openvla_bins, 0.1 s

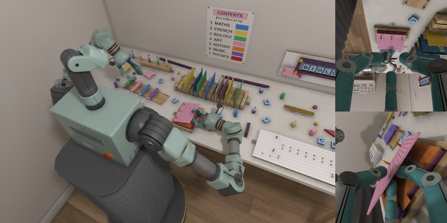R 146 11 1183, -73 -35 59, 26 65 71, 16, tips 0 -16 146, 13 9 147, -14 8 146. L -156 -193 1120, 62 64 45, -3 -55 83, 29, tips 0 23 147, 19 -11 147, -20 -11 147. Base. Camera 996, -10 -63 -77

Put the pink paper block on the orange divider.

133 129 125 125 132 125 29 128 128 128 128 127 128 128 128 128 128 128 128 128 128 128 53 128 128 128 128 128 128 128 128 128 128 128 128
